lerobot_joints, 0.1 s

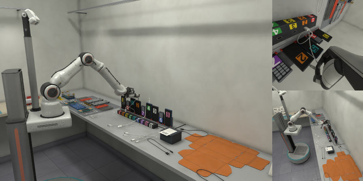R joints -15 47 93 -33 -43 -55, 852 285 973, 97 6 -22, -12 96 -26, 0, tips 24 56 155, 27 74 157, 10 64 89, -15 61 80, -31 59 72. Torso joints 577. Base. Camera 106 -1652 1538, 34 91 -24, 94 -35 -1
{"j1.pos": -14.7, "j2.pos": 47.0, "j3.pos": 93.0, "j4.pos": -33.3, "j5.pos": -43.0, "j6.pos": -54.9, "grip.pos": 0, "thumb_x.pos": 23.6, "thumb_y.pos": 56.0, "thumb_z.pos": 155.3, "index_x.pos": 26.5, "index_y.pos": 73.7, "index_z.pos": 157.0, "middle_x.pos": 9.6, "middle_y.pos": 64.0, "middle_z.pos": 89.5, "ring_x.pos": -14.5, "ring_y.pos": 61.1, "ring_z.pos": 79.7, "little_x.pos": -31.1, "little_y.pos": 59.4, "little_z.pos": 72.3, "t1.pos": 577.4, "forward.pos": 0.0, "left.pos": 0.0, "turn_left.pos": 0.0}

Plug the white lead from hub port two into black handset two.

{"j1.pos": -14.8, "j2.pos": 47.5, "j3.pos": 92.4, "j4.pos": -33.3, "j5.pos": -43.0, "j6.pos": -55.0, "grip.pos": 0, "thumb_x.pos": 24.9, "thumb_y.pos": 61.3, "thumb_z.pos": 152.5, "index_x.pos": 27.1, "index_y.pos": 68.7, "index_z.pos": 154.1, "middle_x.pos": 9.5, "middle_y.pos": 64.0, "middle_z.pos": 89.7, "ring_x.pos": -14.7, "ring_y.pos": 61.2, "ring_z.pos": 79.4, "little_x.pos": -31.0, "little_y.pos": 59.3, "little_z.pos": 72.1, "t1.pos": 577.5, "forward.pos": 0.1, "left.pos": -0.1, "turn_left.pos": 0.0}
